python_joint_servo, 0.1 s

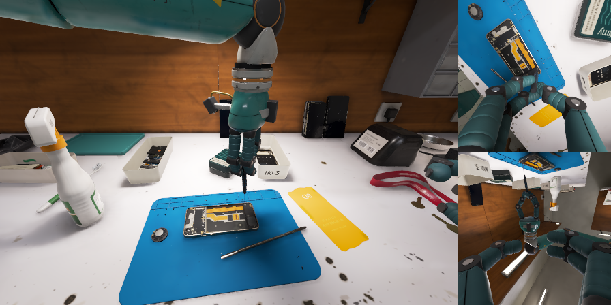R joints -15 49 3 120 -40 44 -5, 338 -222 932, 50 87 0, -87 50 -1, 33, tips 0 -26 130, 12 25 131, -12 24 131. L joints 91 23 -75 79 -99 84 47, 473 -38 863, 1 0 -100, 89 -46 1, 0, tips 0 9 145, 12 -7 147, -12 3 143. Torso joints 470. Base. Head -1 29. Camera 198 -1 1047, 88 -1 -48, -1 -100 0
right.servo_j([-0.254, 0.861, 0.046, 2.087, -0.702, 0.766, -0.095])
right.gripper.move(0.033)
right.move_thumb(0.000, -0.026, 0.130)
right.move_index(0.012, 0.025, 0.131)
right.move_middle(-0.012, 0.024, 0.131)
left.servo_j([1.581, 0.406, -1.314, 1.378, -1.725, 1.474, 0.814])
left.gripper.move(0.000)
left.move_thumb(0.000, 0.009, 0.145)
left.move_index(0.012, -0.007, 0.147)
left.move_middle(-0.012, 0.003, 0.143)
torso.move(0.470)
base.move(0.000, 0.000, 0.000)
head.move(-0.010, 0.498)

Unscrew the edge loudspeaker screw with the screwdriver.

right.gripper.move(0.034)
right.move_middle(-0.012, 0.025, 0.131)
left.servo_j([1.575, 0.397, -1.304, 1.371, -1.737, 1.484, 1.085])
left.move_thumb(0.000, -0.002, 0.140)
left.move_index(0.012, 0.010, 0.139)
left.move_middle(-0.012, 0.006, 0.142)
head.move(-0.010, 0.495)
